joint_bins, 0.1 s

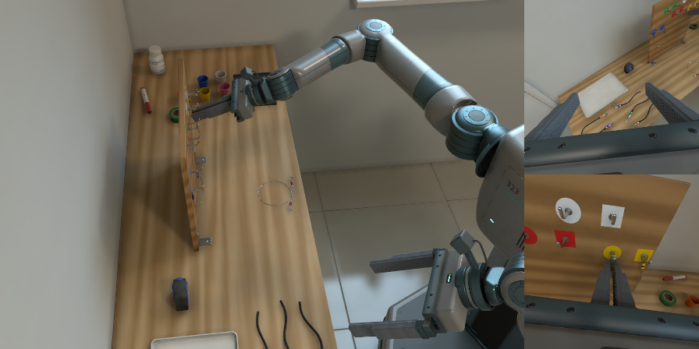R joints 86 99 -86 110 -146 47 65, 577 -759 237, 78 -47 -41, -51 -86 1, 6. L joints 92 31 -47 111 -99 84 23, 626 29 447, 52 -61 -60, -80 -60 -8, 128. Torso joints 609. Base. Camera 1034 350 1289, -35 -58 -74, -86 52 0

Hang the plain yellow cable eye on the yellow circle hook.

128 128 128 128 128 128 128 0 128 128 128 128 128 128 128 255 128 128 128 128
